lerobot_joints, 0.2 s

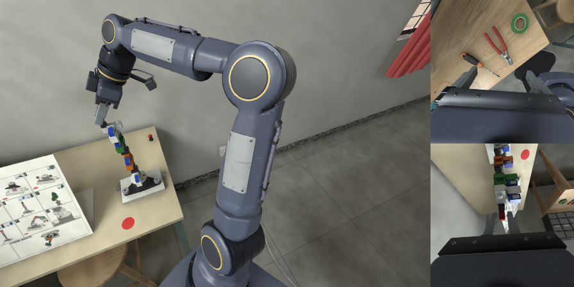R joints 20 9 21 81 5 70 121, 499 -232 373, 33 45 -83, -80 59 0, 20. L joints -28 -34 -51 112 -45 85 -7, 190 470 234, 0 0 -100, 17 -99 0, 110. Torso joints 422. Base. Camera 15 -65 715, 37 -56 -74, -83 -56 0
{"right_j1.pos": 20.4, "right_j2.pos": 9.4, "right_j3.pos": 20.6, "right_j4.pos": 81.4, "right_j5.pos": 5.4, "right_j6.pos": 70.4, "right_j7.pos": 121.4, "right_grip.pos": 18, "left_j1.pos": -28.4, "left_j2.pos": -34.5, "left_j3.pos": -50.5, "left_j4.pos": 112.4, "left_j5.pos": -45.0, "left_j6.pos": 85.3, "left_j7.pos": -6.9, "left_grip.pos": 100, "t1.pos": 422.1, "forward.pos": 0.0, "left.pos": 0.0, "turn_left.pos": 0.0}

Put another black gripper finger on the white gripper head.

{"right_j1.pos": 22.0, "right_j2.pos": 7.6, "right_j3.pos": 19.7, "right_j4.pos": 79.1, "right_j5.pos": 6.6, "right_j6.pos": 74.6, "right_j7.pos": 119.6, "right_grip.pos": 18, "left_j1.pos": -28.4, "left_j2.pos": -34.5, "left_j3.pos": -50.5, "left_j4.pos": 112.4, "left_j5.pos": -45.0, "left_j6.pos": 85.3, "left_j7.pos": -6.9, "left_grip.pos": 100, "t1.pos": 422.1, "forward.pos": 0.0, "left.pos": 0.0, "turn_left.pos": 0.0}
